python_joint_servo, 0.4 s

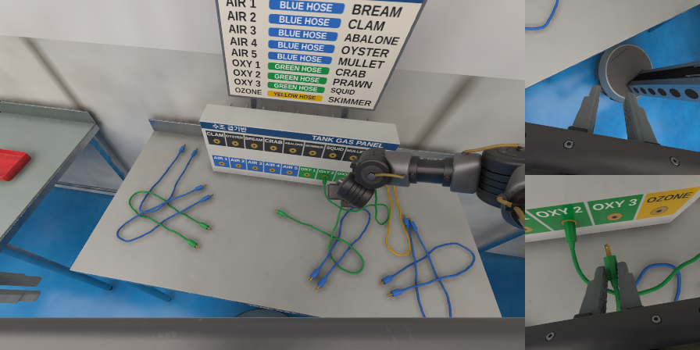R joints 65 34 -103 97 -55 -52 148, 543 -269 92, 48 -16 -87, -11 -99 12, 15. L joints 16 108 -70 119 -22 25 57, 221 490 237, 9 -54 -84, -75 -59 30, 30. Torso joints 924. Base. Head 0 54. Camera 122 -1 790, 58 0 -81, 0 -100 0
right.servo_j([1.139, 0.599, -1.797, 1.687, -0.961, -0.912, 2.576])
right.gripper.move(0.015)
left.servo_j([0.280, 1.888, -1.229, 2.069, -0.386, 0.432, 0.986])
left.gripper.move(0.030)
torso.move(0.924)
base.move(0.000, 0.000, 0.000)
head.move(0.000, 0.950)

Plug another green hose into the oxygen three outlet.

right.servo_j([1.122, 0.566, -1.796, 1.564, -0.939, -0.897, 2.556])
right.gripper.move(0.000)
left.servo_j([0.281, 1.891, -1.231, 2.074, -0.383, 0.428, 0.986])
head.move(-0.002, 0.952)
